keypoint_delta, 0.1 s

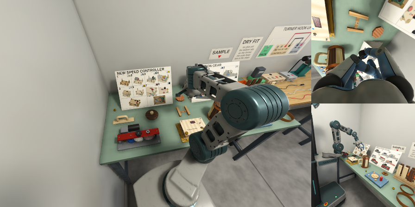R 234 499 570, 23 87 45, 25 -49 83, 0, tips 0 29 121, 20 0 160, 0 30 158, -19 0 160. Base. Camera 699, 0 71 70, 100 0 0

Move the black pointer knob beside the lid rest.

R530514518495506491498502499i497500498r502500498 B500500500
